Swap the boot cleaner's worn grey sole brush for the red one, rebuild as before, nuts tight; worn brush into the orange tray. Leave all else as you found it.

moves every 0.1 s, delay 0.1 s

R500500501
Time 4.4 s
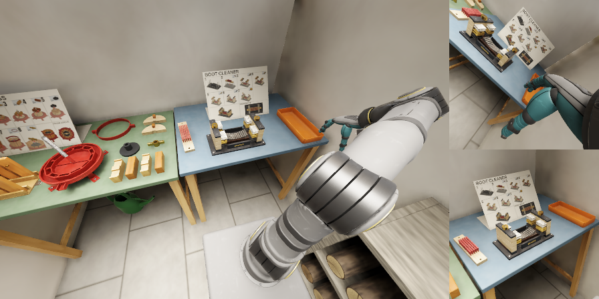C547 R593590345500600500476501597081t513490603i518589604m503590605e539547275

R500497501
R500490501e500491500
R500480501e500482500
R500472501e500474500
R500469501e500471500
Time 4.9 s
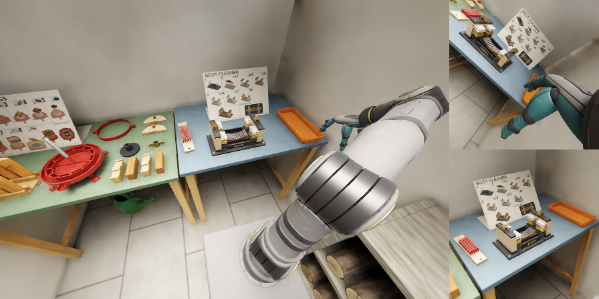C547 R593589345500600500476500597081t513490603i518589604m503590605e539547275

R500471500e500470500
R500478500e500474500
hold
hold
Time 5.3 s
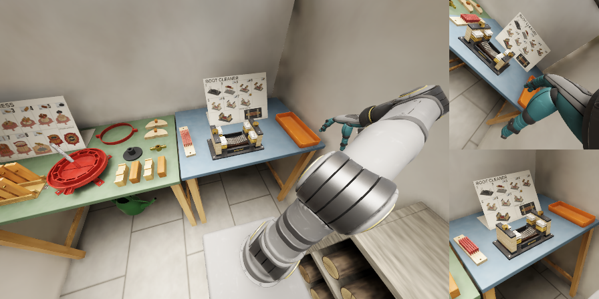C547 R593589345500600500476500597081t513490603i518589604m503590605e539547275

hold
hold
hold
B507499496
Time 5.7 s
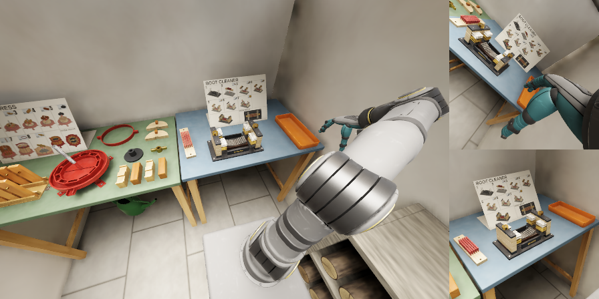C547 R593590345500600500476500597081t513490603i518589604m503590605e539547275

B520498489
B536496480
B548495473
B556493468
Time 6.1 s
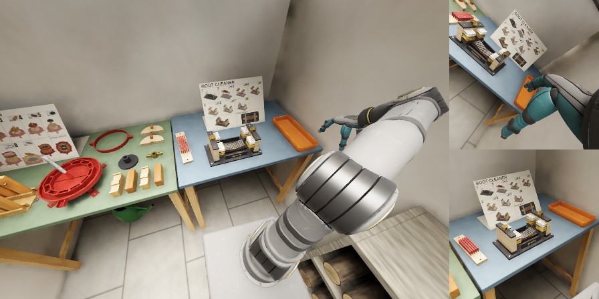C547 R593590345500600500476500597081t513490603i518589604m503590605e540547273

B560492466
B559493467
B552494470
B542495476
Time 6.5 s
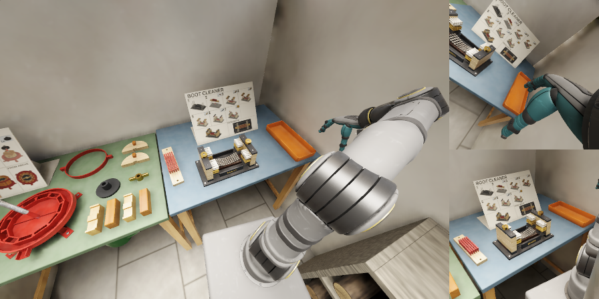C547 R593590345500600499476501597081t513490603i518589604m503590605e540547271

B528497484
B513499493
hold
hold
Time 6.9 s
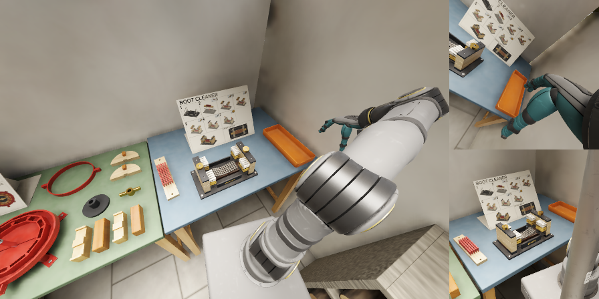C547 R593590345500600499476501597081t513490603i518589604m503590605e540547274

hold
hold
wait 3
Ri501500500
Rm501500500
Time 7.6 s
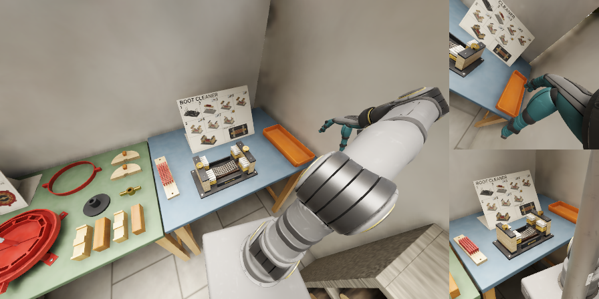C547 R593590345500600500476500597081t513490603i518589604m503590605e539547275

Ri502500500m502500500
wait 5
R501500513500506500500t500505501i500492501m500494500
R501500526500514500500t500511501i500486501m500489500
R502503546500524500500t500512501i500487500m500488500
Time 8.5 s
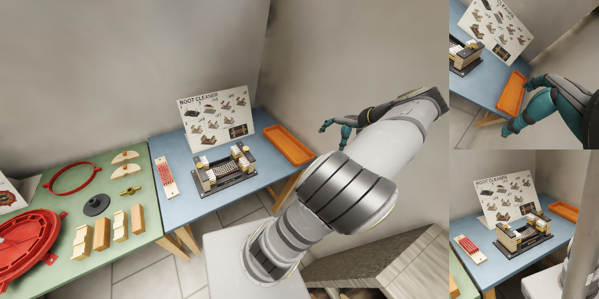C547 R594590346500600500479500598079t513493604i520583605m505586605e539547275

R502506561500533500500t500512500i500489500m500488500
R495512569500541500500t500511500i500495500m500489500
R484516570500546500500t500505500i500495500m500495500
R470519558501549500500t500501500i500499500m500499500
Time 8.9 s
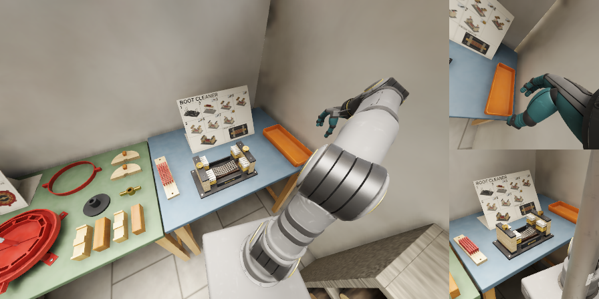C547 R594592363500600498513502599051t513507605i520571605m505571605e541548279

R458520543501551499500t500512499i500493500m500495499
R448521526501553499500t500501500i500499500m500498500
R441522515501555498500t500509499i500495499m500494499
R435524505501556498500t500497500i500502500m500501500
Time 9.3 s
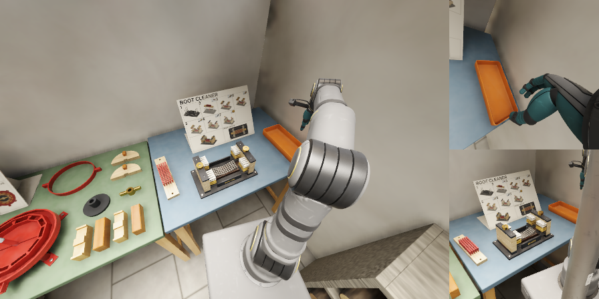C547 R581599376498600497562503578042t513513604i520567605m505568605e538549283

R430525499501556497500t500497500
R427526494501555497500
R424526491501554497500
R423526488500553497500
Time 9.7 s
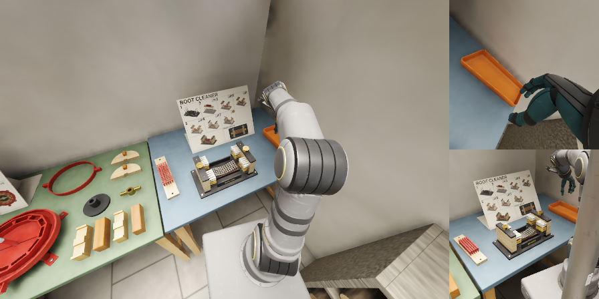C547 R560607376498600500595502531045t513511604i520568605m505569605e534549287

R423527487499552498500
R426527487499551499500
R432527488498548500500
R447527491498536500500
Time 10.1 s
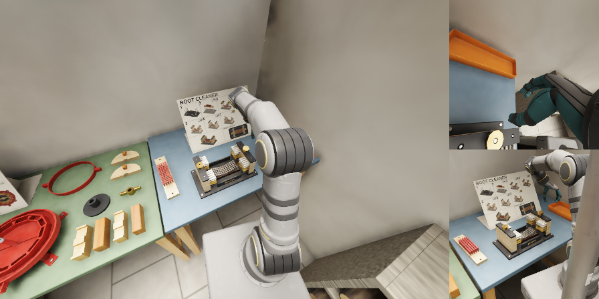C547 R537615373500600501597500477045t513511604i520568605m505569605e528554298

R465525493498523500500
R481519496
hold
hold
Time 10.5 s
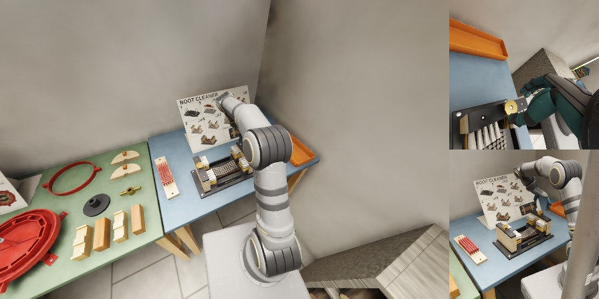C547 R526622371500600500588500453045t513511604i520568605m505569605e523560307

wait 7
R501499501
hold
hold
R501500500
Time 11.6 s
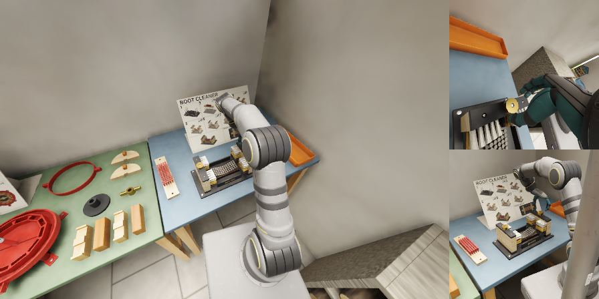C547 R525623371500600500588500453045t513511604i520568605m505569605e523560307

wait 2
R501506501500506500500t500503500i500498500m500498500
R501512501500513500500i500499500m500499500
R501515501500523500500t500509500i500496500m500497500
R501514501500532500500t500501500i500499500m500500501
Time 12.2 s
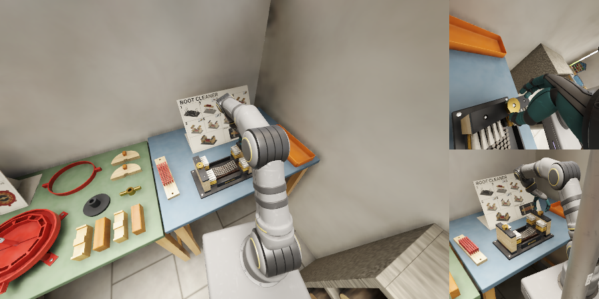C547 R526625371500600500584500446042t513513604i520567605m505568605e523561308

R501511500500541500500t500507499i500496500m500496500
R501509500500547500500t500501500m500498500e508522524
R500507500500548500500t500504500i500495500m500495500
R501506501499544500500t500498500i500495500m500495500e507518517
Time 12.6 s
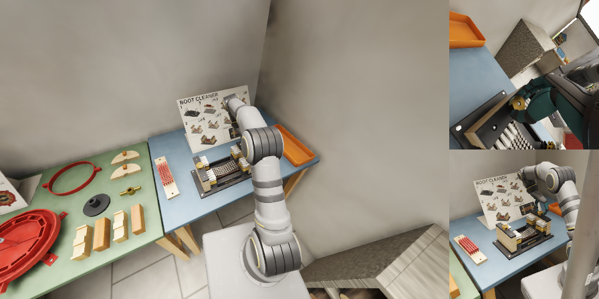C547 R526628371500600500560500420034t513518604i520563605m505565605e523567315

R501504501499531500500i500495500m500495500e502512511
R501502500500518500500i500495500m500495500
Ri500494500m500495500
R500500500i500499500m500495500
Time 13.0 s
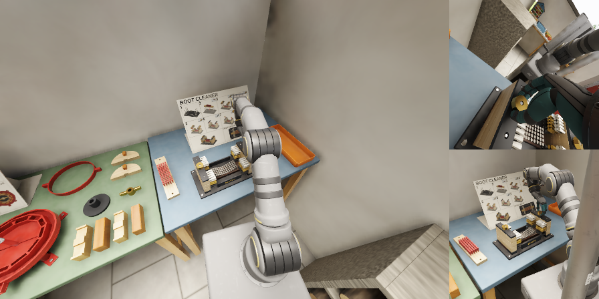C547 R526630371500600500524500403029t513516604i520557606m505558605e525571319

Rt500501500i500498499m500499499
Rt500506500i499496499m500498499
Rt501512498i499493498m500495498
Rt502518496i499490497m500491497
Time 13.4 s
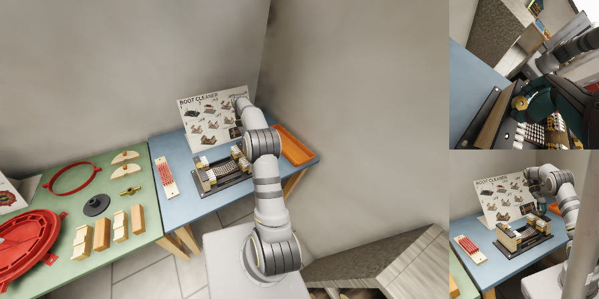C547 R526630371500600500523500403026t513518604i520556605m505557605e524571319

R500500500500496500500i499490497
R500500500500478500500t501517496i498488497m499490497
R500500500500456500500
R500500500500438500500t501517495i498489497
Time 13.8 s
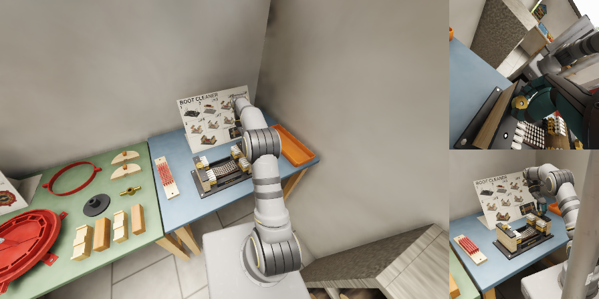C547 R526630371500600500528500404023t513520604i520555605m505556605e524571318

R500500500500429500500
R500500500500425500500
R500500500500424500500
R500500500500423499500t499518495
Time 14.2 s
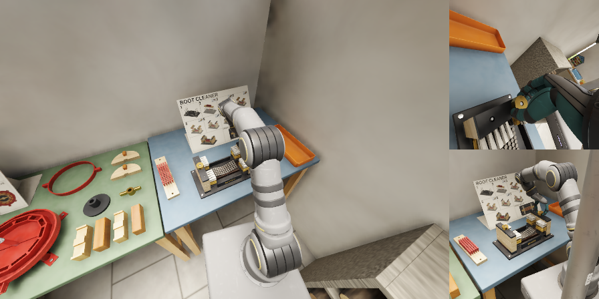C547 R526630371499600501587501451023t514519604i520554605m504555605e521563310

R499500499500423499500
R499500499500423499500
R500500499500423499500
R500500498500423500500
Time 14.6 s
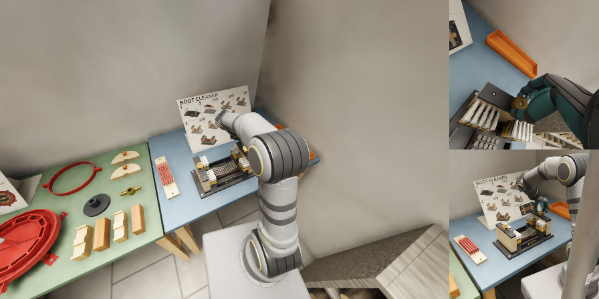C547 R526630371499600500598501519023t514519604i520554605m504555605e524553295

R500500498500425500500
R500500498501433500500t498518495
R500500498501442500500
R501500498501449500500
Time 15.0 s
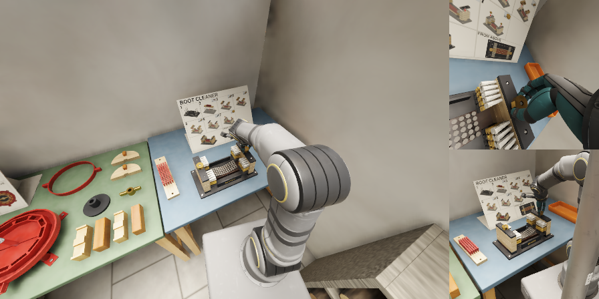C547 R525630371499600499556501583023t514520604i520555605m504555605e529548280

R501500498501454500500
R502500499501458500500
R503500499501460500500t498515496m501489496
R503500499501461500500
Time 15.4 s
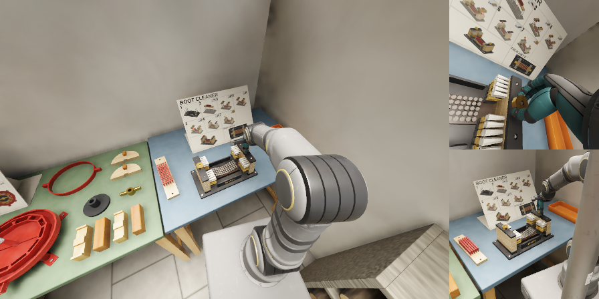C547 R525630371500600499508501600023t513521604i520555606m504557605e531547275

R503500499501456500500
R502499500501449501500
R502499500502441501500
R502499501502433502500
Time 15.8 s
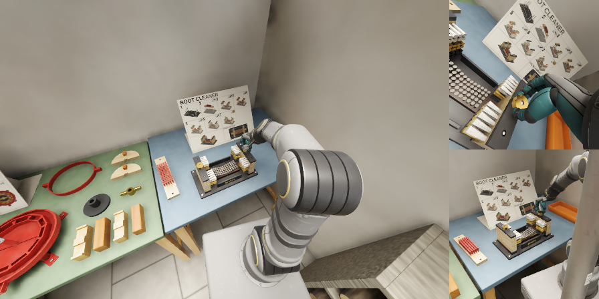C547 R526630371501600498457502590023t512521604i521556606m506557605e532547278

R502499501502428502500
R502499501501425502500
R502499501501424501500
R502499501501424501500t501517495m499490496
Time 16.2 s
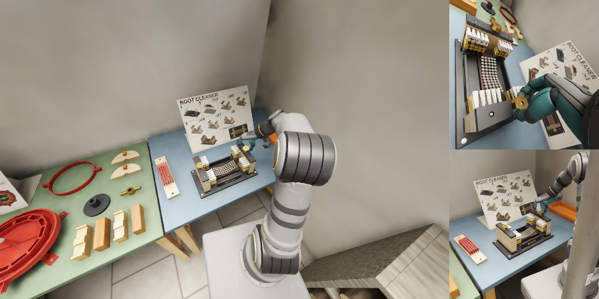C547 R525630371501600500407501537023t512520604i521555606m506556605e534551292

R502499501500424501500
R502500501500424501500
R502500501499424501500
R501500501500424500500
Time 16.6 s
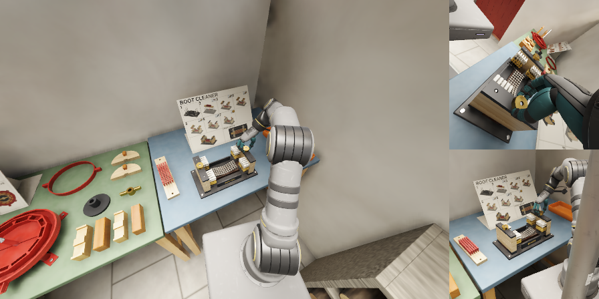C547 R525630371501600501409501459023t513520604i521555606m505556605e536560308

R501500501500424500500t500510498i499494498m500494498
R501500501500424500500t500502500i500499500m500499500
R500499501499432500500t500499500i500501500m500501500
R500499501499453500500t500499500i500501500m500502500
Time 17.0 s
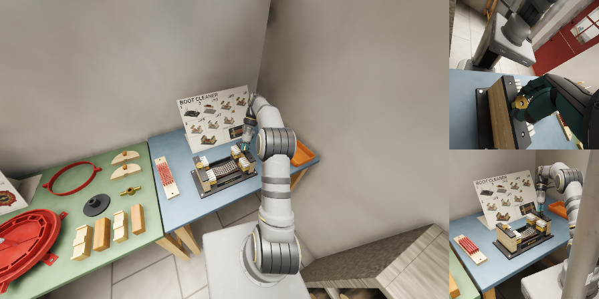C547 R526630371500600501466501406025t513519605i521556606m505557606e533570318

Rt499498500i500502500m500502500
Rt499498500i500502500m500502500
Rt499494500i499509500m500506500
Rt500495500
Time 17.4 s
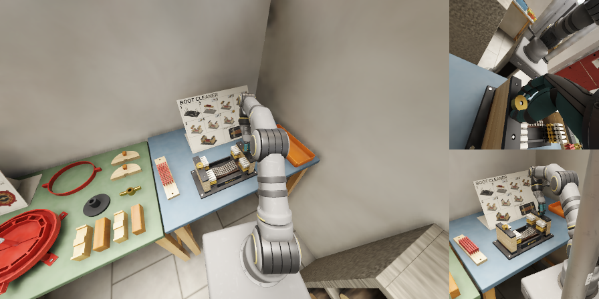C547 R526629371500600500496500400030t513516605i521559606m505560606e530572320

R500500500500499500500t500498500i499505500
hold
hold
R501500500500522500500
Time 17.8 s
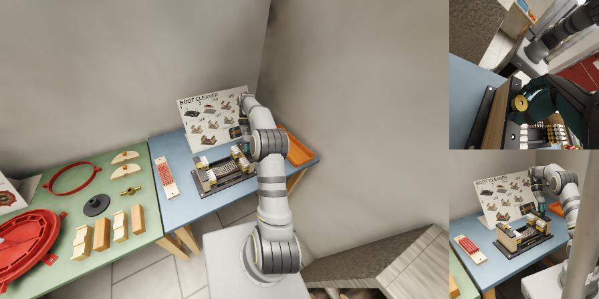C547 R526630371500600500497500400039t513513605i520565606m505565606e530572320

R501500500500545500500
R501499501500564500500
R501499501499572500500
R500498501499575501500
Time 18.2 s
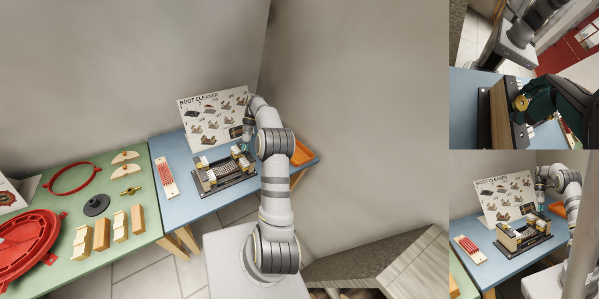C547 R526630371500600501464501407039t513513605i520565606m505565606e533571319

R501498500499576501500
R501498500500576501500
R501499500500577501500
R501499500500577501500
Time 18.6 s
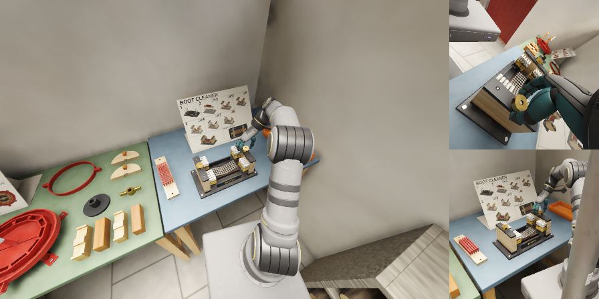C547 R526630371501600500409501459039t513513605i520565606m505565606e537562310

R502499500500577501500
R501499500500576501500
R501499500500575501500
R501500499500572501500
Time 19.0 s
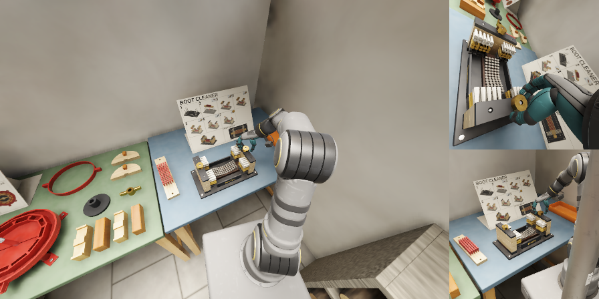C547 R525630371501600500412501548039t513513605i520565606m505565606e535552294

R502500499500568500500
R501500499500561500500
R500499500501552500500
R499498501501545500500
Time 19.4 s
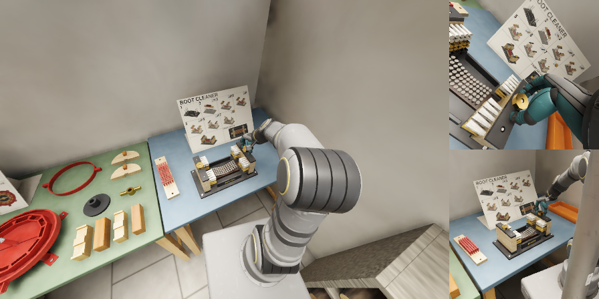C547 R526630370500600498465502594039t513513605i520565606m505565606e532548279

R499498502501540500500
R498499502501540500500
R499499502501542500500
R500499502501544499500
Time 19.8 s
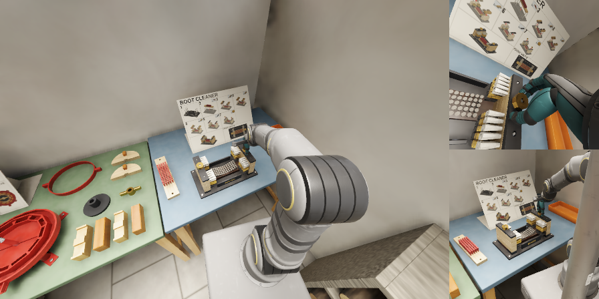C547 R526630370500600498508502600039t513513605i520565606m505565606e531547275

R501498503502548499500
R502499503501557499500
R502498503502566499500
R501499502501572498500
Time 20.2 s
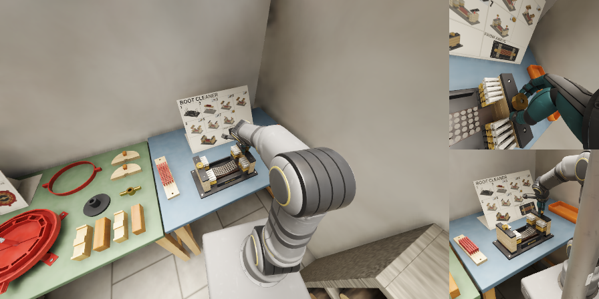C547 R525630370499600498550502587039t513513605i520565606m505565606e530547279

R501499501501575498500
R500499500500576498500
R500500500499576499500
R499500499499576499500
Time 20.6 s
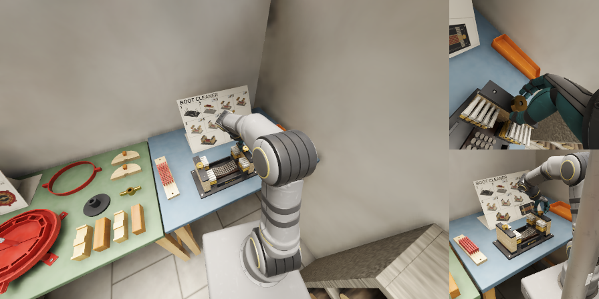C547 R526629371499600501598501518039t513513605i520565606m505565606e526552293

R499501499499576499500t500506500i500494500m500495500
R499500500499575499500m500494500
R499500500499575500500t500506500i500493500m500494500
R500500500499575500500t500505500i500493500m500494500
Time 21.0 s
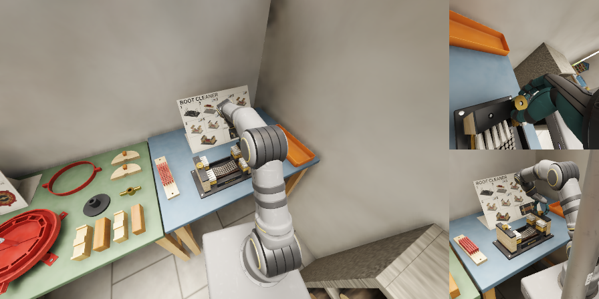C547 R526630371500600501586501450031t513517605i520561606m505561606e522561309

R500500500499567500500t500499500i500493500m500494500
R501500501499546500500t501501499i500497499m500499499
R501500501499525501500t502509498i500495498m500497498
Rt502517496i499493497m500494497
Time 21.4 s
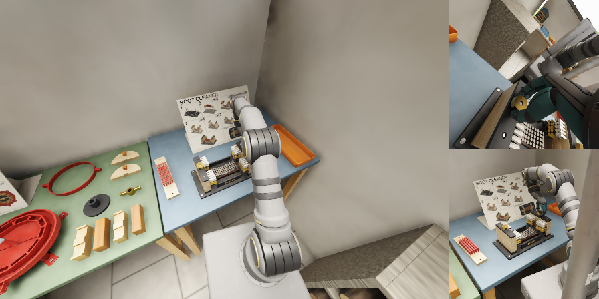C547 R526630371501600500532500405027t512517605i520556606m505557606e523570318

Ri499492498m500492497
Rt501515496m499491497
Rt501514497m499492497
R500499500500492500500
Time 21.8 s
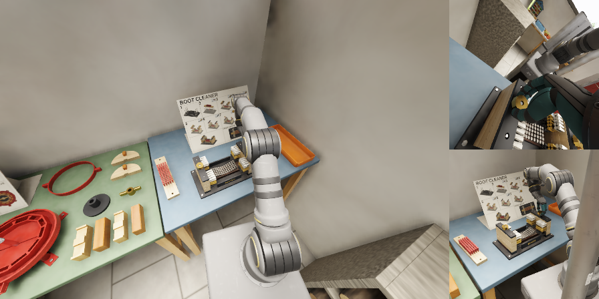C547 R526630371500600500523500403023t513520604i521555606m505557605e524571319

R500499500500472500500t501516496i498492498m500491497e496491491
R500499500500450500500t501514497m500492498
R500499499500435500500t501516496m500492497
R500499499500428500500t501518495i498491497m500491496
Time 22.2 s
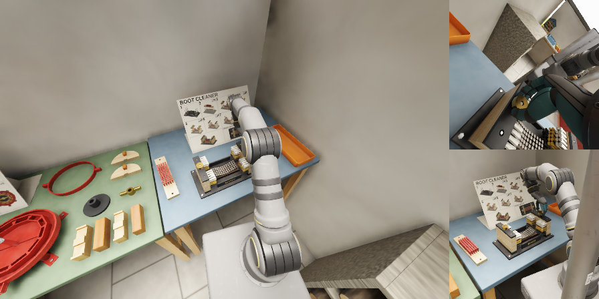C547 R526630371500600500551500414023t513520604i520555606m505556605e523569317

R500499499500425500500t500519494i498490497
R500499499500424500500
R500499499500423499500i499491497
R500499499500423499500
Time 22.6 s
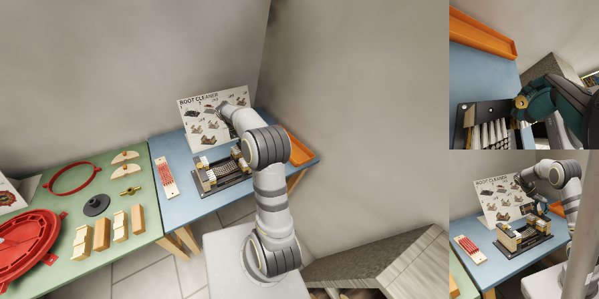C547 R526630371499600500597501474023t514520604i520555605m506556605e522559306

R500499499501423500500
R500499499501423500500
R501499498501423500500
R501499498501427499500
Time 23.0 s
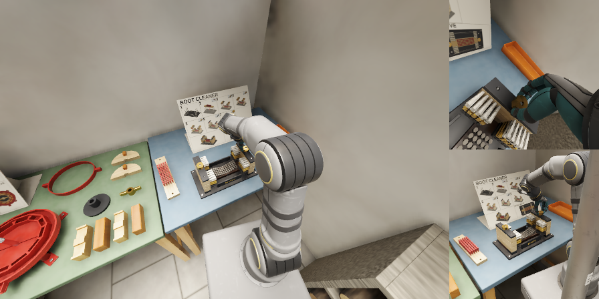C547 R526630371499600500585501552023t514520604i520555605m506556605e526550290

R501499498501435499500
R501499498501444500500t498518495m499491497
R501499499501451500500
R502499499501456500500
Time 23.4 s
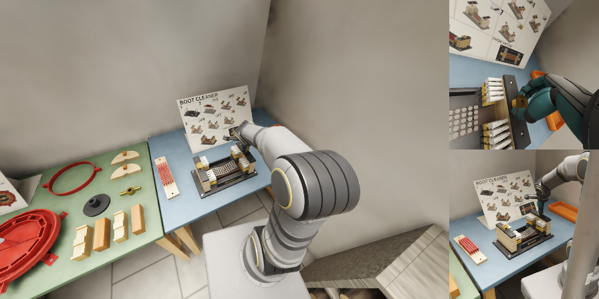C547 R525630371500600499533501594023t514522604i521556605m505557605e530547277

R503499500501458500500
R503499500501460500500
R503499500501460500500
R503499500501454500500
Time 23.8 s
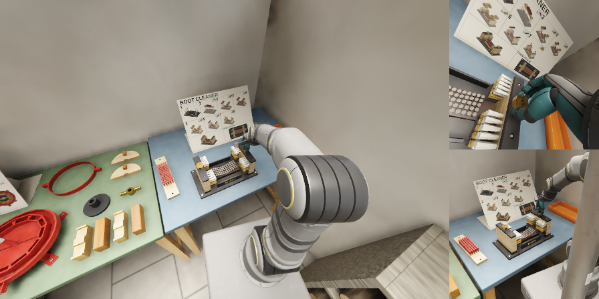C547 R525630371500600498489502599023t513522604i521557605m505558605e532547275

R502499501502447501500
R502498501502438502500t498515496i498488497m500488496
R502498502502432502500
R502498502502427502500
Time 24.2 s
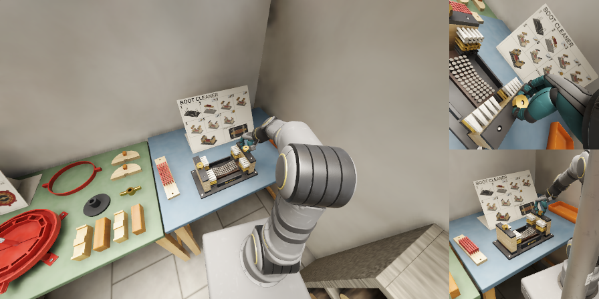C547 R525630370501600498438502578023t512522604i520556605m505558605e533548281

R502499502501425502500
R502499501501424501500t499518494i498490497m500490496
R502499501500424501500
R502499501500424501500
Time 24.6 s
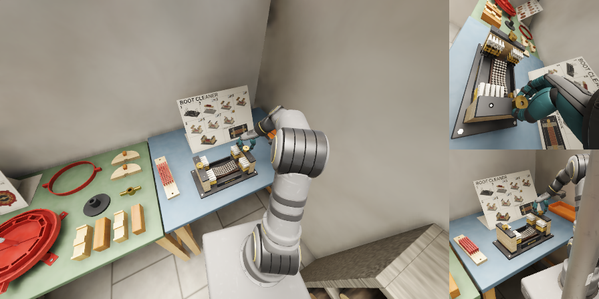C547 R525630371501600500402501522023t512520604i520555605m505557605e535554298

R501499501500424501500
R501499501500424501500
R501499501500424501500t499517495i499491497
R500499501500424500500t500508498i499496499m500495499
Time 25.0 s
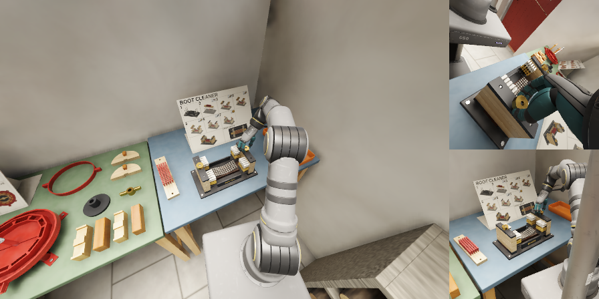C547 R526630370500600501423501437023t512521604i520555605m505557605e536564312

R500499501499424500500t501500500i500501500m500500501
R500499501499438500500t500499500m500501500
R500499501499460500500t499499500i500502500m500502500
Rt499499500i500502500m500502499
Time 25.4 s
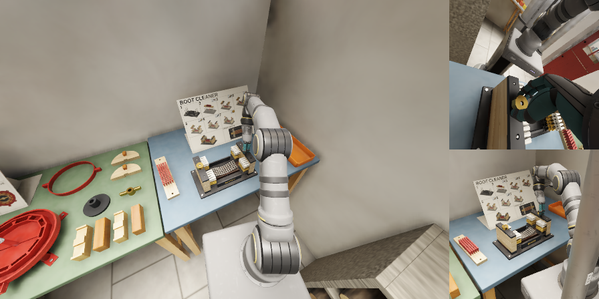C547 R526629371500600500486500401027t513518604i520557606m505558606e532571320

Rt499498500i500503500m500503500
R500500500500497499500t500494500i500507500m500506500
Rt500495500m500505500
Rt500498500
